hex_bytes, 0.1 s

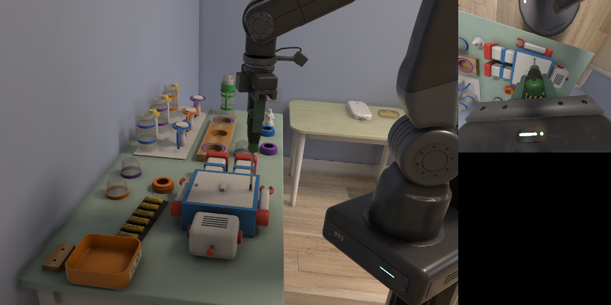R 71 332 815, 0 100 0, 24 0 -97, 31. Base. Camera 585, 2 45 89, 100 -4 0

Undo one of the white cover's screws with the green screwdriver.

804808800803807530CE5800800800
